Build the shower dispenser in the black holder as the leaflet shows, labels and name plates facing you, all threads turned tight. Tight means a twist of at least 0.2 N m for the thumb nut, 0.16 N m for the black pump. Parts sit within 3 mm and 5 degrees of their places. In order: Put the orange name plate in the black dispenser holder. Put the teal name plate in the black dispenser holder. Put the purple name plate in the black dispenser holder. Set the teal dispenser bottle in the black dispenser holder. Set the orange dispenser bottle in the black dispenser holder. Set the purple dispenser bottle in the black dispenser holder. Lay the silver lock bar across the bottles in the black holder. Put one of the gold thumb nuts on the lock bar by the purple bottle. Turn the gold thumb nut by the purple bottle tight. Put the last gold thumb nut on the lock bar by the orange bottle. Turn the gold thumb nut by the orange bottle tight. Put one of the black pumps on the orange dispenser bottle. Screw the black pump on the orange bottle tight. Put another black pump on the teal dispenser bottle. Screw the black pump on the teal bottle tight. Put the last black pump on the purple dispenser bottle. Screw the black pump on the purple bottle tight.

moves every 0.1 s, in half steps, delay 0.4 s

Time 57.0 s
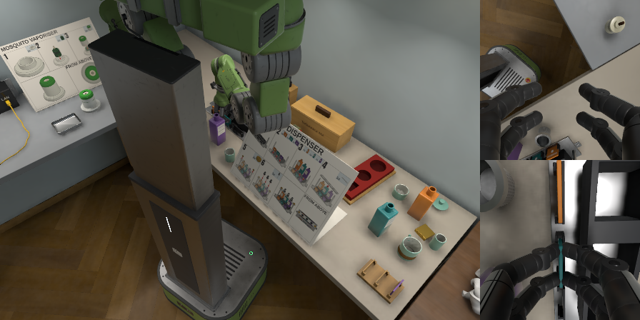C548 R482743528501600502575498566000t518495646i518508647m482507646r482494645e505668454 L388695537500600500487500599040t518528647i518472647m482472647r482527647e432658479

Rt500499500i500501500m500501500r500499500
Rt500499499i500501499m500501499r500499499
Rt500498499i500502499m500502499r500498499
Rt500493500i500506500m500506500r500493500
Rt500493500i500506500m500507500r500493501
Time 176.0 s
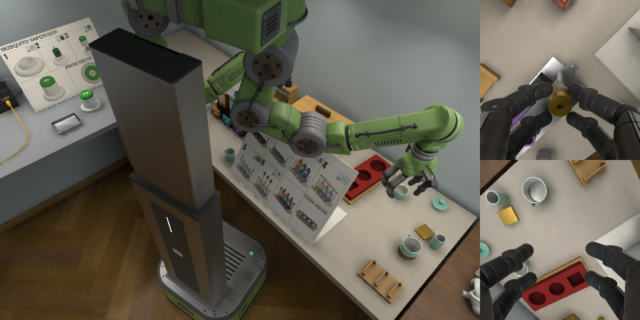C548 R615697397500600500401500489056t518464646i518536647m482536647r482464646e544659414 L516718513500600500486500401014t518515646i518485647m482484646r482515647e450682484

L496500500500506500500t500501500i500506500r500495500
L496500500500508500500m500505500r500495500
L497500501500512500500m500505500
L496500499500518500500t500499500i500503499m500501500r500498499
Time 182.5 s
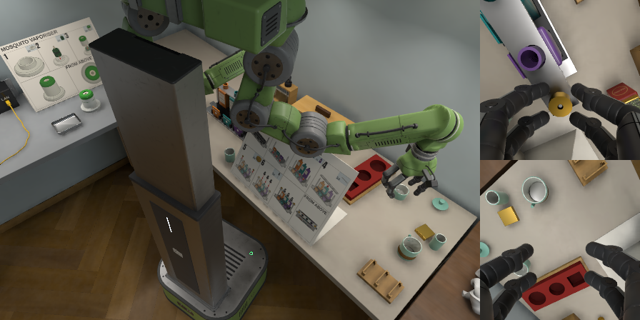C548 R615697397500600500401500489056t518464646i518536647m482536647r482464646e544659414 L516718513500600500596500527022t518519647i518481647m482481647r482519646e446671482

L498500499500394500500
L498498499500396500500
L496498499500394500500
L496500499500394500500
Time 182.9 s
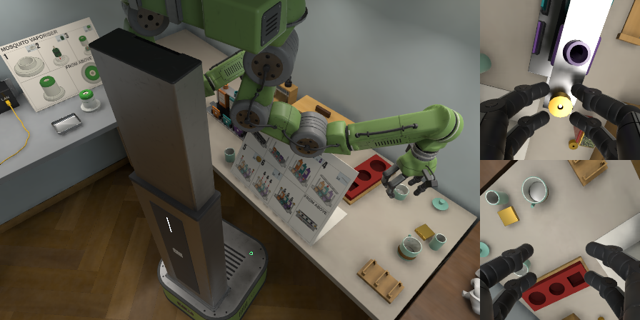C548 R615697397500600500401500489056t518464646i518536647m482536647r482464646e544659414 L516718513500600500549500587022t518519647i518481647m482481647r482519646e447674483

L498500499500396500500
L498498499500394500500
L497498501500394500500
L498500499500394500500
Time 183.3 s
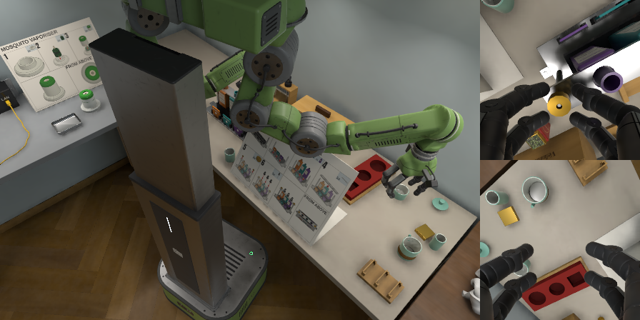C548 R615697397500600500401500489056t518464646i518536647m482536647r482464646e544659414 L516718513500600500472500596022t518519647i518481647m482481647r482519646e448676483

L498500499500396500500
L498498499501396498500
L496498499501394498500
L496500500500394500500
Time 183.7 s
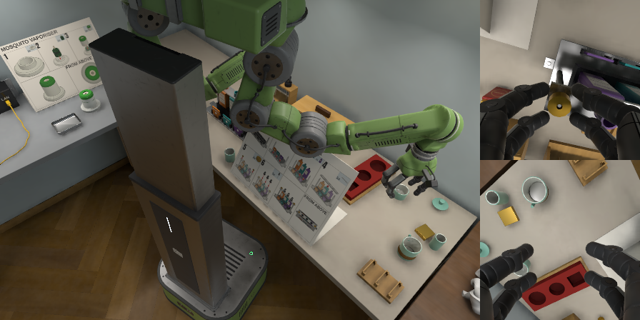C548 R615697397500600500401500489056t518464646i518536647m482536647r482464646e544659414 L516718513500600500412500548022t518519647i518481647m482481647r482519646e449679483

L498500499498394499500
L498500499498394499500
L498498499500394500500
L496498500500402500500
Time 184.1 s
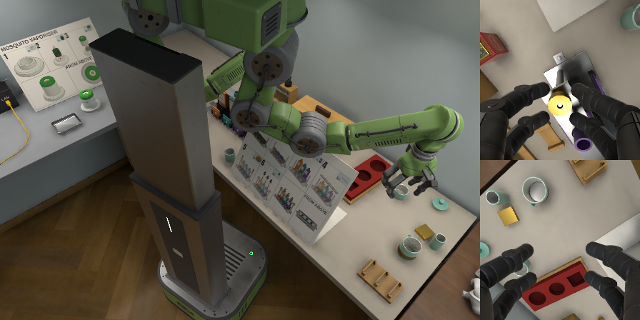C548 R615697397500600500401500489056t518464646i518536647m482536647r482464646e544659414 L516718513500600501404500473022t518519647i518481647m482481647r482519646e449681483

L496498499500440500500
L496500499500478500500
L498500499
hold
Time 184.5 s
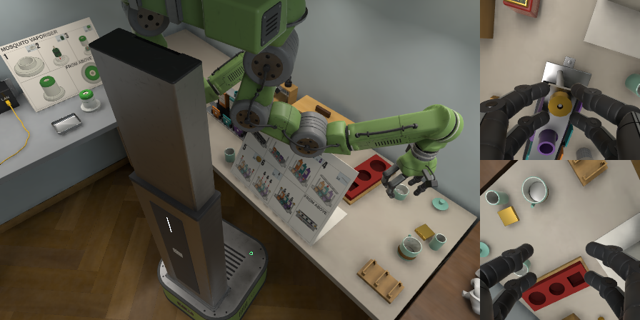C548 R615697397500600500401500489056t518464646i518536647m482536647r482464646e544659414 L516718513500600500452500412022t518519647i518481647m482481647r482519646e450683484

Lt500497500i500503500m500503500r500498500
L498498499500496500500t500494500i500505500m500505500r500496500
L498498499500492500500i500505500m500505500r500496500
L496498499501490498500t500494500i500505500m500505500r500496500
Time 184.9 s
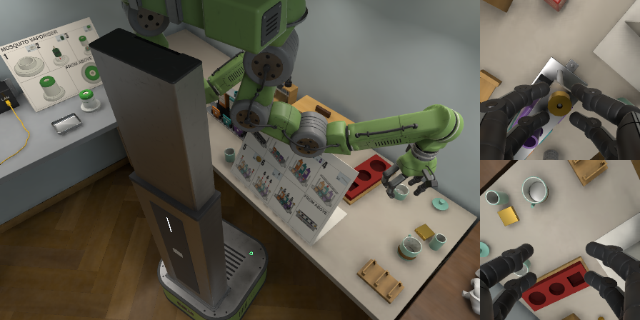C548 R615697397500600500401500489056t518464646i518536647m482536647r482464646e544659414 L516718513500600500477500403022t518519647i518481647m482481647r482519646e450683484

L496498500501492498500t500494500i500505500m500505500r500496500
L497500501500494500500t500494500i500505500m500505500r500496500
L498500499500494500500t500497500i500505500m500505500r500496500
L498500499500498500500t500500499i500505500m500505500r500495500
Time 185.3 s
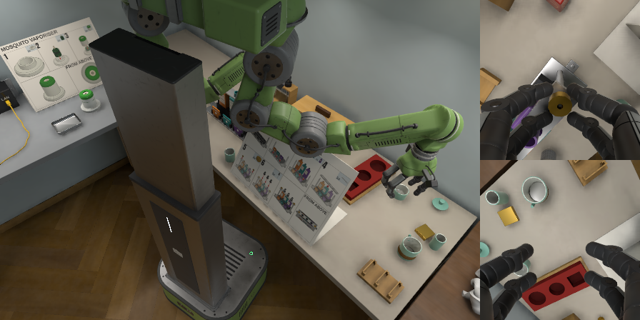C548 R615697397500600500401500489056t518464646i518536647m482536647r482464646e544659414 L516718513500600500481500402013t518514647i518485647m482485647r482516646e450683484

L496500500500504500500i500506500m500505500
L496500500500506500500m500501499r500495500
L496498499500508500500r500495500
L496498499500512500500i500503499m500502500r500499500
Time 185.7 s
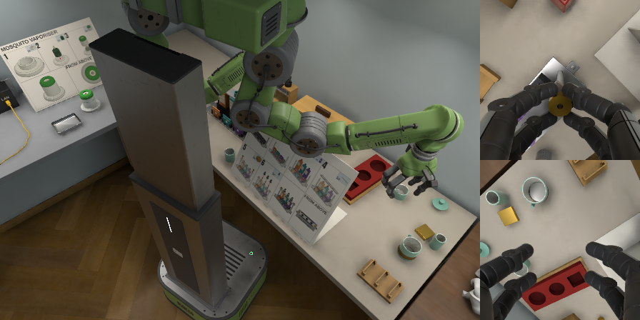C548 R615697397500600500401500489056t518464646i518536647m482536647r482464646e544659414 L516718513500600500486500401003t518509647i518490647m482490647r482512646e450683484

L496500499500518500500t500490496i500516492m500515494r500487494
L496500499500532500500t500482491i500528483m500527485r500476485
L496498499500548500500t500477487i500535476m500534477r500468478
L496498499500574500500t500479488r500468479
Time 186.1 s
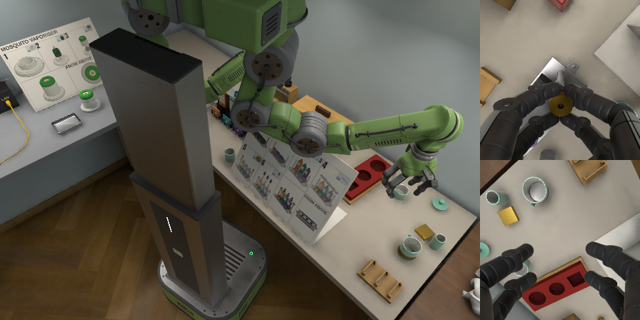C548 R615697398500600500401500489056t518464646i518536647m482536647r482464646e544659414 L516718513500600500480500402002t518511647i518493648m482492646r482508647e450683484

L496498499500594500500
L496498499500602500500
L496498499501606498500
L496496499501606498500
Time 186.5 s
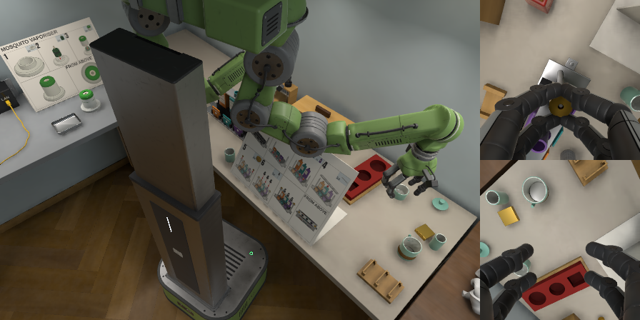C548 R615697398500600500401500489056t518464646i518536647m482536647r482464646e544659414 L516718513500600500453500412000t519506645i518496646m482496645r482506646e450683484

L496496500500604500500
L496498500500606500500
L496498500500606500500
L496496500500604500500
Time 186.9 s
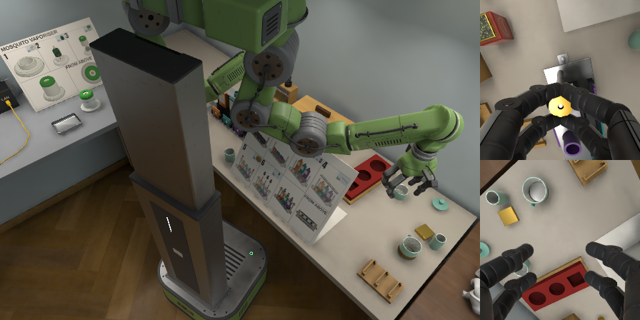C548 R615697397500600500401500489056t518464646i518536647m482536647r482464646e544659414 L516718513500600500405500468000t519505645i518496646m482496645r482506646e449682484

L494498500500606500500
L492498499500606500500
L490498498503606499500
L489500500501606498500
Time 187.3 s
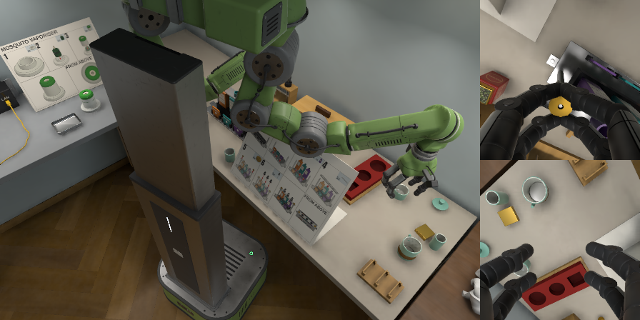C548 R615697397500600500401500489056t518464646i518536647m482536647r482464646e544659414 L516718513500600500410500543000t519505645i518496646m482496645r482506646e449680483

L489502500500606500500m500531479r500468479
L489502500502606501500
L491502501502606501500i500533477
L491502501499604502500
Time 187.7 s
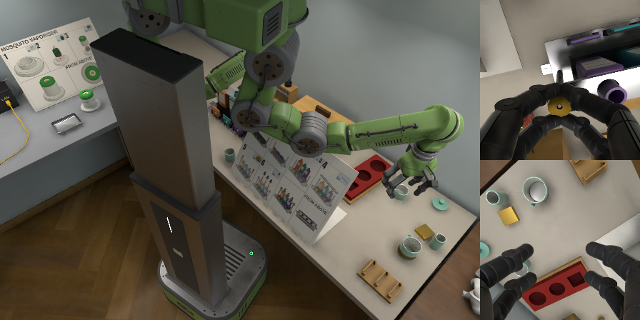C548 R615697398500600500401500489056t518464646i518536647m482536647r482464646e544659414 L516718513500600500465500594000t519504644i518497646m482497645r482506646e448678483

L490502503500606500500m500527481r500466478
L490502503500606500500
L492502505500606500500i500535476
L493504508500606500500r500461475
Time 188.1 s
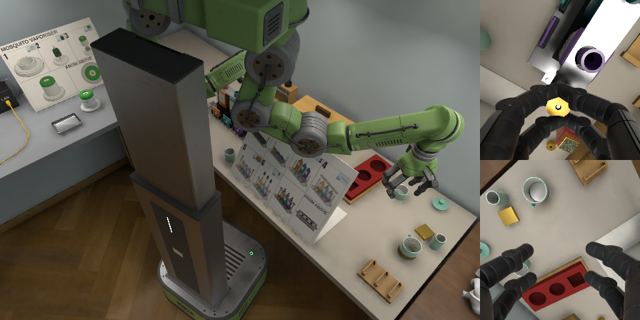C548 R615697397500600500401500489056t518464646i518536647m482536647r482464646e544659414 L516719513500600500541500591000t519502643i518496646m482501644r482508646e447675483

L493504506500602500500i500537475m500522484
L490502503502576501500m500521484
L488502498502544501500r500459475
L488502498502520501500
